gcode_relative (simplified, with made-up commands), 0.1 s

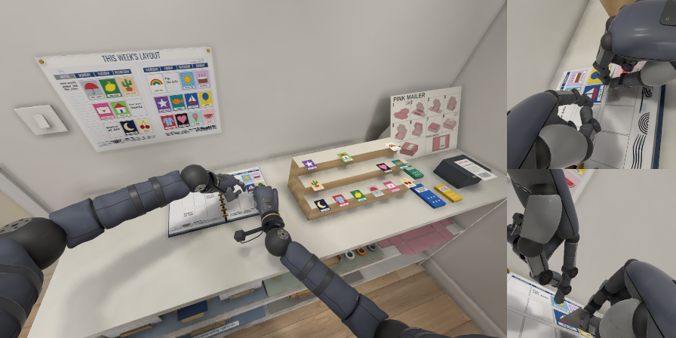R 599 -93 53, 75 9 -65, 66 -6 75, 0, tips 15 44 123, 16 55 125, 6 45 63, -10 43 56, -22 42 51. L 593 -3 48, 3 -2 -100, -74 67 -3, 0, tips 33 -78 94, 29 -110 121, 6 -41 64, -10 -37 59, -22 -38 54. Base. Head -9 42. Camera 133 -13 605, 73 -11 -67, -15 -99 0

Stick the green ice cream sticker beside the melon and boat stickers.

T1 G91 G1 X-1.8 Y-0.5 Z-4.7
